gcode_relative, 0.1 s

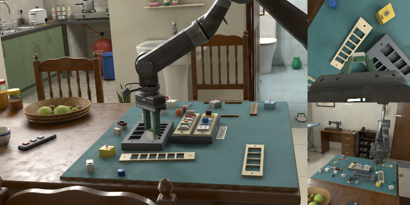R 711 29 98, 0 1 -100, 73 -69 -1, 39. Base. Camera 414 1401 573, 20 -94 -26, -98 -19 -7

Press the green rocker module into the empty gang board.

G91 G1 X1.0 Y-26.9 Z-0.5 A-0.2 B-0.3 C6.0 S0.3
